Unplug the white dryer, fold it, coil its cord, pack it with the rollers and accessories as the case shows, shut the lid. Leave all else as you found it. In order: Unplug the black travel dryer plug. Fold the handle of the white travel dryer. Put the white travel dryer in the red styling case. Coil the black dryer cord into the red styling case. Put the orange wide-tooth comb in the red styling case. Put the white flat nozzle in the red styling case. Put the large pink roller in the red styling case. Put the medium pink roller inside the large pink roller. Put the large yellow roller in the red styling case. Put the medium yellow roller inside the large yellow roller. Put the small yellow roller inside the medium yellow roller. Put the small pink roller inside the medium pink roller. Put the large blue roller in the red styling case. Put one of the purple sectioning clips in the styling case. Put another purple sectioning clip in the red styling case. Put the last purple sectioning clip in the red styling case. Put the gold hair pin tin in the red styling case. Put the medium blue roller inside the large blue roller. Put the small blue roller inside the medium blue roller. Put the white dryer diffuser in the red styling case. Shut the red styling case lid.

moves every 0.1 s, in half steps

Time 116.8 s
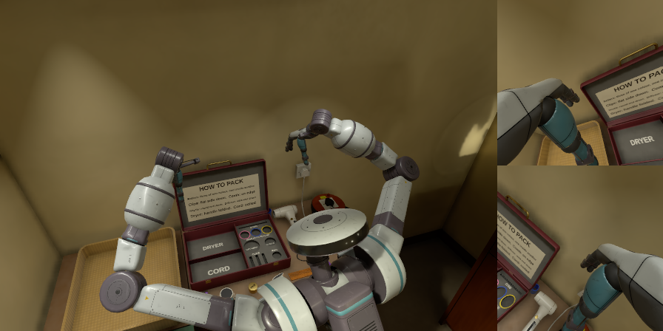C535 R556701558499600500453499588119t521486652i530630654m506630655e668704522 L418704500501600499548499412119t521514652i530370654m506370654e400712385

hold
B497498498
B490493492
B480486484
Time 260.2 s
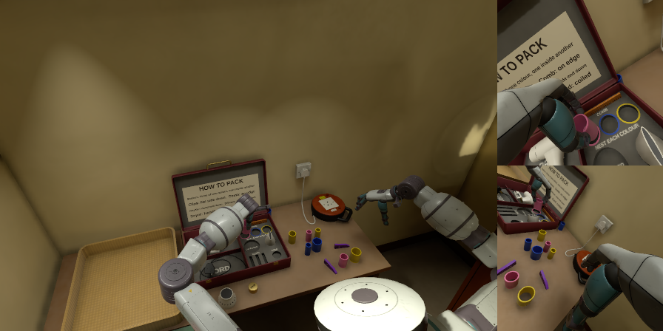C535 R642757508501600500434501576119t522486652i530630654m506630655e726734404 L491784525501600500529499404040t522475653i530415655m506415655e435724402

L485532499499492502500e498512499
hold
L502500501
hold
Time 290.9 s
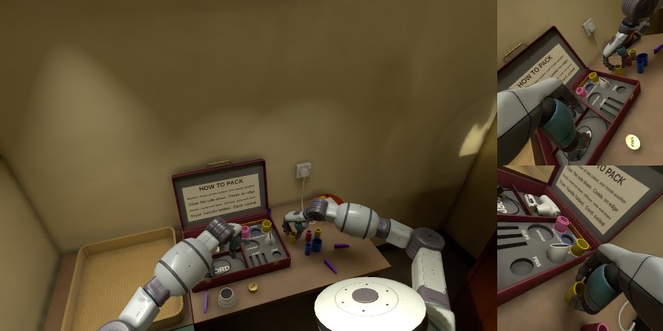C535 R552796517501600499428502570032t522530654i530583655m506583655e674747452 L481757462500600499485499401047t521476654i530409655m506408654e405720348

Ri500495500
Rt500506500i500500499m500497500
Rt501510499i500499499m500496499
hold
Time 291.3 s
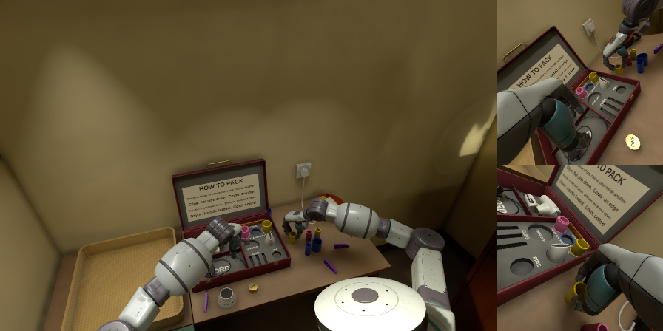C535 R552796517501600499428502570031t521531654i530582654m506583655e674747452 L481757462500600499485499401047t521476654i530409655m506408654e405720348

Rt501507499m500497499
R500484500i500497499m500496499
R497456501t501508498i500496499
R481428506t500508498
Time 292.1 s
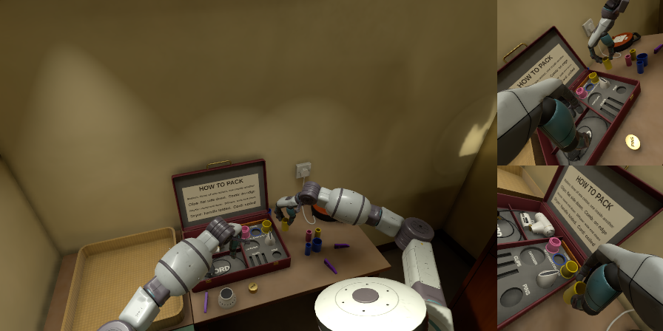C535 R539774523501600499427502568030t522532653i530582654m505583655e660737459 L481757462500600499485499401047t521476654i530409655m506408654e405720348

R394464543500498500500t500510498e385480529
R411494538502498501500t500511498i500494499e405494520
R442524527502498501500e439508510
R470530514
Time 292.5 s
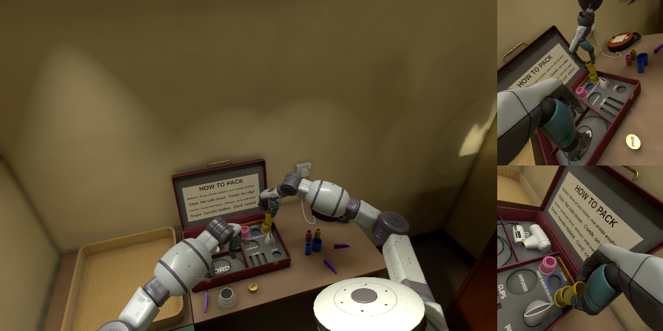C535 R521771531502600498426503567030t522532653i530581654m506583654e639735464 L480758462500600499485499401047t521476654i530409655m506408654e405720348

hold
hold
hold
R500502500
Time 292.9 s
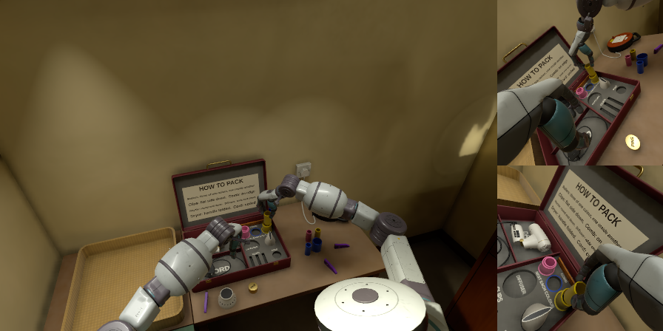C535 R520773532501600499426502567030t522532653i530581654m506583654e638736464 L481757462500600499485499401047t521476654i530409655m506408654e405720348

R499506502502500501500
R498508504
R497510505502500501500
R497510505
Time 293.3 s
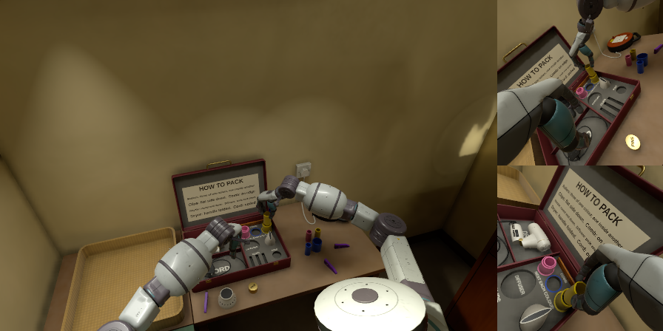C535 R519775532501600500426501567030t522532653i530581654m506583654e638737464 L481758462500600499485499401047t521476654i530409655m506408654e405720348

R498510504
R499510502
R500512500
R501512498
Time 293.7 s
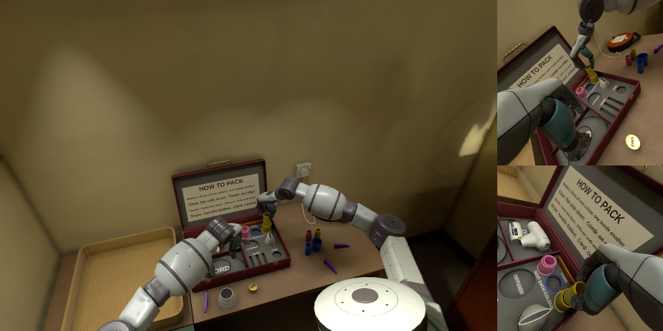C535 R519777533501600500426500567030t522532653i530581654m506583654e638738464 L480758462500600499485499401047t521476654i530409655m506408654e405720348

R500512500
R500512500
R500512500
R500512500
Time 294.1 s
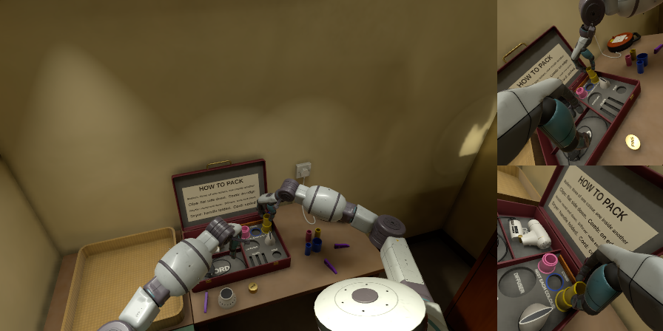C535 R519780533501600500426501567030t522532653i530581654m506583654e638740464 L480757462500600499485499401047t521476654i530409655m506408654e405720348

R500512500
R500510500
R500510500
R500510500
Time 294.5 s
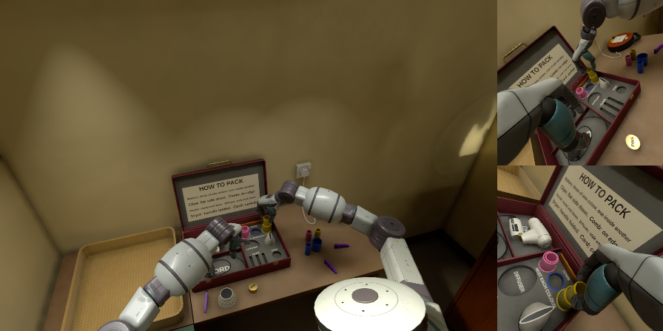C535 R519782533501600500426500567030t522532653i530581654m506583654e638741463 L481758462500600499485499401047t521476654i530409655m506408654e405720348

R500512500
R500512500
R500512500
R502512501
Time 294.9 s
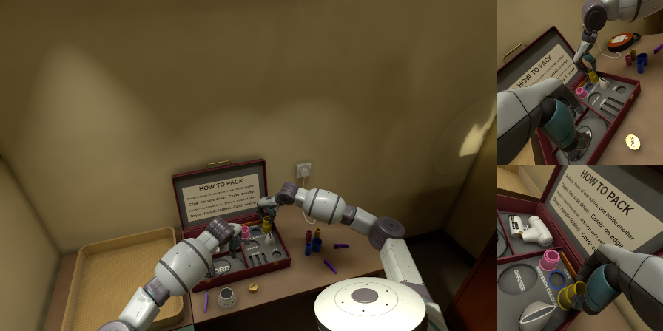C535 R519784533501600500426500567030t522532653i530581654m506583654e639742463 L481758462500600499485499401047t521476654i530409655m506408654e405720348

R502512501
R500512500
R500512500e503500499
R500512500e503500499
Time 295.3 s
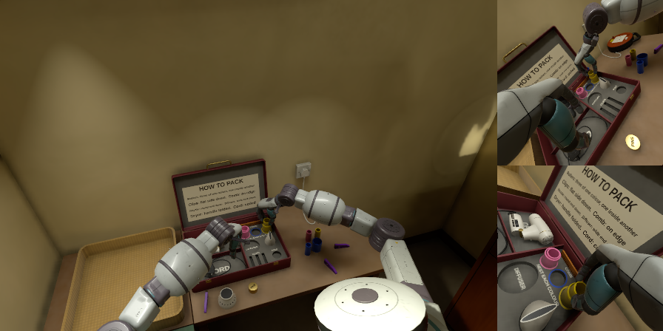C535 R519788533501600500426501567030t522532653i530581654m506583654e639743463 L481757462500600499485499401047t521476654i530409655m506408654e405720348

R500506500e503502499
R500504500e503502499
Rm500494498
hold
Rt500510498i500495499
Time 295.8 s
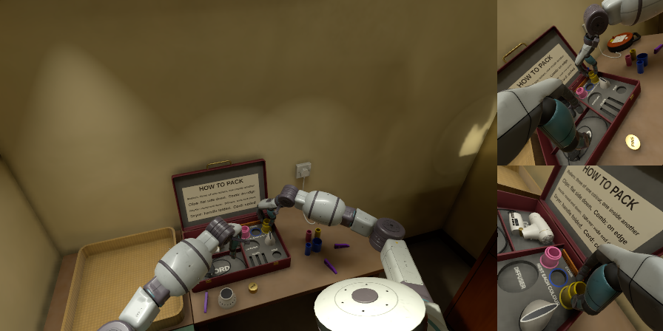C535 R519788533501600500426500567030t522532653i530581654m506583654e639743463 L480757462500600499485499401047t521476654i530409655m506408654e405720348

Rt500505499i500498499m500497499
Rt500499500i500501500m501500500
Rm500501500
Ri500501500m500501500
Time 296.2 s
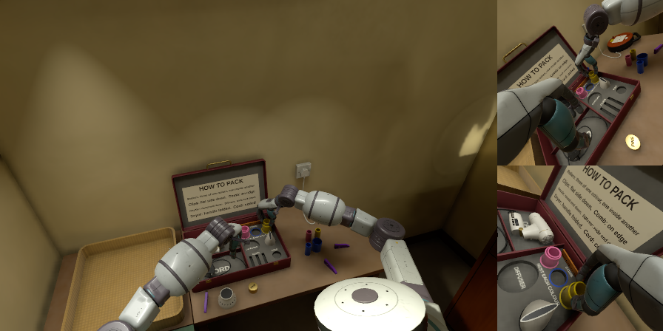C535 R519788533501600500426500567033t522530653i530582654m506584655e639743463 L480758462500600499485499401047t521476654i530409655m506408654e405720348

Rt500499500i500501500m500501500
Ri500502500m500502500
Rt500495500i500507500m500506500
Rt500493500i500508500m500507500
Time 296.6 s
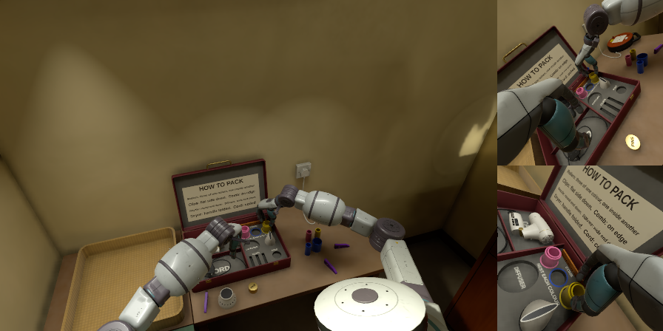C535 R519788533501600500426500567039t522528653i530587654m506588655e639743463 L481758462500600499485499401047t521476654i530409655m506408654e405720348

Rt500495500
hold
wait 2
R507490499
R521474497500502500500
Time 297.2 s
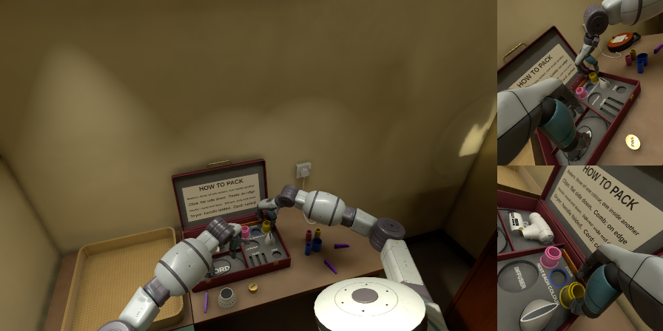C535 R519788533501600500426501567047t522524653i530591654m506592655e639743463 L480758462500600499485499401047t521476654i530409655m506408654e405720348

R551466496500506500500
R582472492499510502500e576486487
R607480491499512502500e598490480
R619484490500514500500e603492473
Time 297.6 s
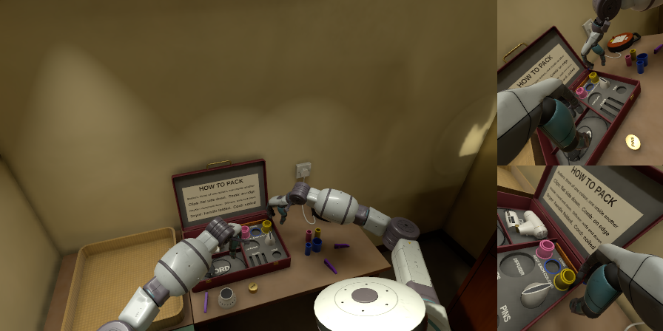C535 R535782531500600501430499572047t522524653i530591654m506592655e654740460 L480757462500600499485499401047t521476654i530409655m506408654e405720348

R623492490498514499500e604496467
R623494490498514499500e602496462
R624500488498514499500e597498459
R623502490498514499500e595498454
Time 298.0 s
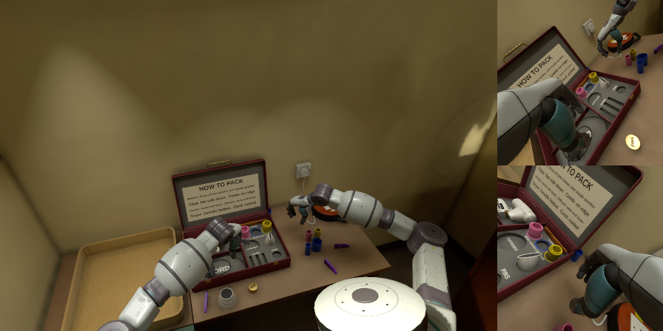C535 R562780528500600501439499579047t522524653i530591654m506592655e677740451 L480758462500600499485499401047t521476654i530409655m506408654e405720348

R621506491498514499500e587500452
R612510491498514499500e578500452
R591516492498512499500e567502455
R565522495498508499500e546506467
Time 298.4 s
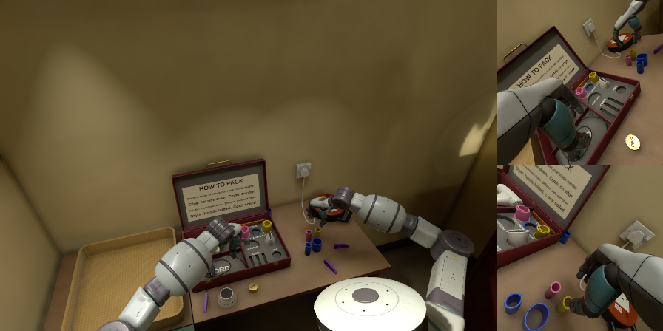C535 R583782526500600501446500584047t522524653i530591654m506592655e694740440 L481757462500600499485499401047t521476654i530409655m506408654e405720348

R538522496e525504481
R515510501
hold
hold
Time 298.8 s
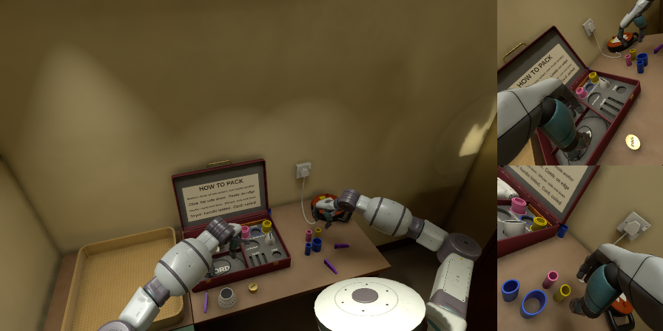C535 R590785525501600500448500585047t522524653i530591654m506592655e697741438 L480758462500600499485499401047t521476654i530409655m506408654e405720348

R496504498t500501500i500499500m500499500
R484524487
R471546479498502499500
R473554482
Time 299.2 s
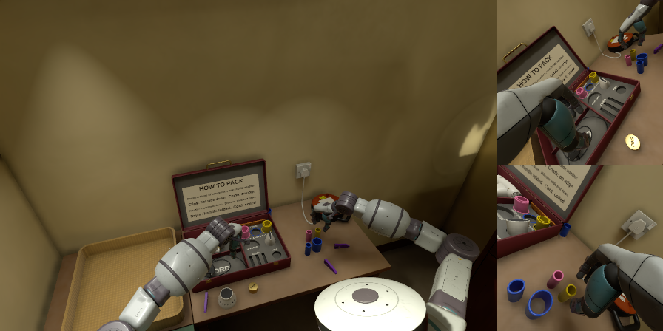C535 R587790523501600499449501586046t522525653i530591654m506591655e696743439 L481757462500600499485499401047t521476654i530409655m506408654e405720348

R485548490
R497528496
hold
R500500500
